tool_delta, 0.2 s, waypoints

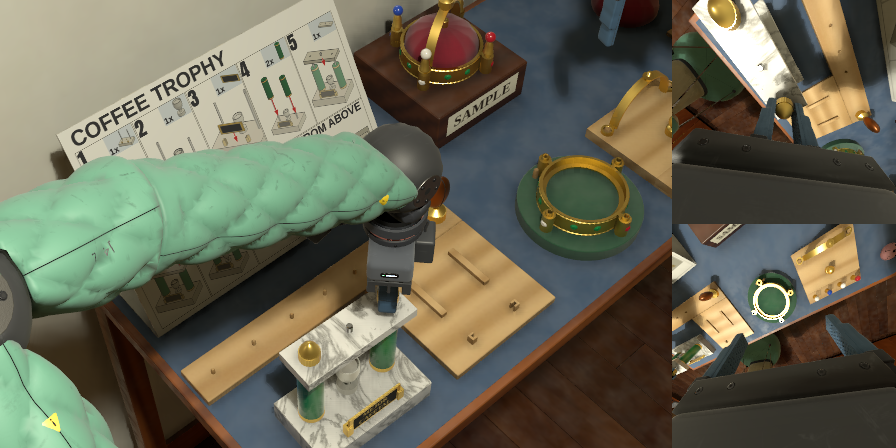R 386 839 997, 0 100 0, 90 0 44, 110. L 63 970 682, 0 100 0, 9 0 100, 23. Camera 1935, 0 78 63, 100 0 0

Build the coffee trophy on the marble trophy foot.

R500500500500500500500 L501500504500501500477
